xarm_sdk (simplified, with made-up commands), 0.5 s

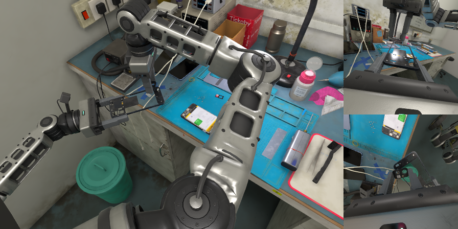R 455 -300 906, 0 0 -100, -84 55 -1, 39. L 449 -195 864, -17 -99 0, -99 17 0, 73. Camera -8 -188 1353, 58 -20 -79, -44 -89 -9
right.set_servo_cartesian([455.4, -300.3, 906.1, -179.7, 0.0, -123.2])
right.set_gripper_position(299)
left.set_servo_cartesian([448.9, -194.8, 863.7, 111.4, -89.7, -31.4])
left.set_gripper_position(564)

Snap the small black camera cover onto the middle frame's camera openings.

right.set_servo_cartesian([447.6, -261.6, 903.0, -180.0, 0.0, -145.9])
right.set_gripper_position(0)
left.set_servo_cartesian([448.8, -194.8, 863.1, 110.6, -89.8, -30.7])
left.set_gripper_position(487)
